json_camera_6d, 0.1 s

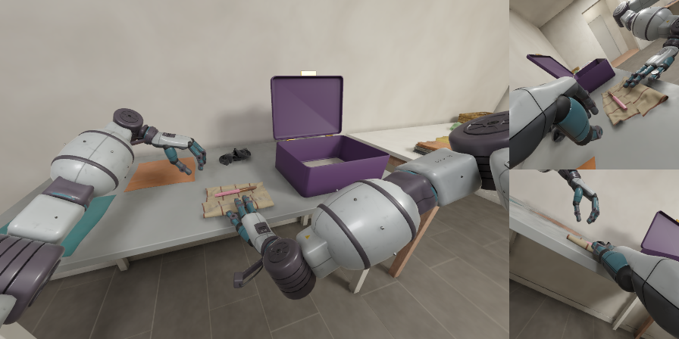R -25 222 595, -21 56 80, -22 -83 51, 35, tips 73 128 92, 38 178 118, 6 189 126. L -232 -6 700, 34 79 51, -92 40 -1, 28, tips 21 -34 153, 29 -82 154, 6 -83 155. Base. Head -16 28. Camera 1215, 0 -88 -47
{"right": {"position": [-0.025, 0.222, 0.595], "rotation": [-0.951, 0.067, -0.301, -0.221, -0.828, 0.515], "gripper": 0.035, "thumb": [0.073, 0.128, 0.092], "index": [0.038, 0.178, 0.118], "middle": [0.006, 0.189, 0.126]}, "left": {"position": [-0.232, -0.006, 0.700], "rotation": [0.214, 0.464, -0.859, -0.916, 0.400, -0.012], "gripper": 0.028, "thumb": [0.021, -0.034, 0.153], "index": [0.029, -0.082, 0.154], "middle": [0.006, -0.083, 0.155]}, "base": [0.000, 0.000, 0.000], "head": [-0.281, 0.485]}

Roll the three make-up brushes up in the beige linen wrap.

{"right": {"position": [-0.023, 0.226, 0.591], "rotation": [-0.951, 0.068, -0.301, -0.223, -0.825, 0.519], "gripper": 0.034, "thumb": [0.072, 0.128, 0.092], "index": [0.037, 0.176, 0.120], "middle": [0.006, 0.189, 0.126]}, "left": {"position": [-0.232, -0.006, 0.700], "rotation": [0.214, 0.464, -0.859, -0.916, 0.400, -0.013], "gripper": 0.028, "thumb": [0.021, -0.034, 0.153], "index": [0.030, -0.082, 0.154], "middle": [0.006, -0.082, 0.154]}, "base": [0.000, 0.000, 0.000], "head": [-0.281, 0.485]}
